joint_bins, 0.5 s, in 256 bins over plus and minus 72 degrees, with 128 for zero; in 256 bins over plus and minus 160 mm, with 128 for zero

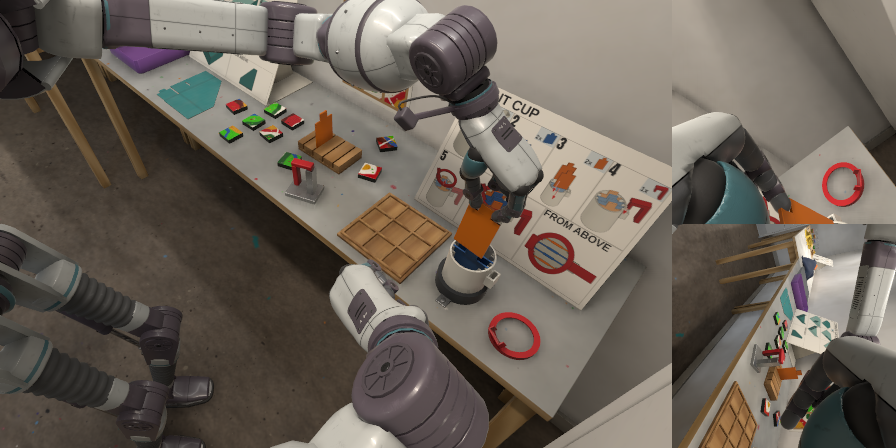R joints 60 56 -35 114 113 -67 -107, 620 -152 234, 50 51 -70, -65 75 8, 25, tips 21 26 153, 22 90 155, 9 54 93. L joints 90 28 -61 98 54 -78 13, 789 -5 253, 10 15 -98, -72 69 3, 8, tips 21 -39 153, 23 -79 154, 9 -56 79. Torso joints 483. Base. Camera 526 -451 746, 3 65 -76, 100 -5 0

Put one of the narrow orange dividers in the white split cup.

128 128 128 128 128 128 128 54 128 128 128 128 128 128 128 128 128 127 128 128 128 126 130 128 0 128 128 128 128 128 128 128 128 128 128 128 128 128
